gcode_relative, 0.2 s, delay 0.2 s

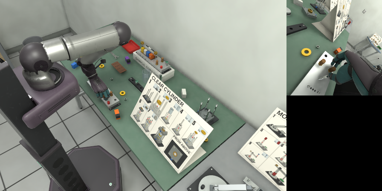R 332 11 53, -1 -4 -100, -18 -98 4, 24, tips 15 27 124, 24 67 125, 6 67 125, -10 40 66, -21 39 59. Base. Camera -189 -688 1009, 52 40 -75, 61 -79 0

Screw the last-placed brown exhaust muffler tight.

G91 G1 X0.0 Y0.0 Z0.0 A0.0 B0.0 C25.2 S24.5
